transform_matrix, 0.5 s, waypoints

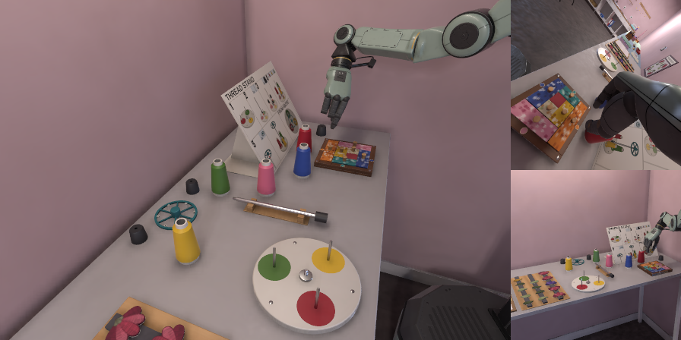R 584 -350 956, 14 -3 -99, 18 98 -1, 18, tips 19 30 149, 20 82 150, 8 52 84, -13 48 79. Base. Camera 771 574 1363, 7 -83 -55, -100 -7 -3
matrix: -0.975 0.176 0.137 0.584 0.173 0.984 -0.032 -0.350 -0.141 -0.008 -0.990 0.956; gripper: 0.018; thumb: 0.019 0.030 0.149; index: 0.020 0.082 0.150; middle: 0.008 0.052 0.084; ring: -0.013 0.048 0.079
base: 0.000 0.000 0.000

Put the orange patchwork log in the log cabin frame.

matrix: -0.984 0.176 0.000 0.584 0.176 0.984 -0.003 -0.351 -0.001 -0.003 -1.000 0.988; gripper: 0.017; thumb: 0.020 0.031 0.149; middle: 0.008 0.052 0.088; ring: -0.013 0.048 0.080
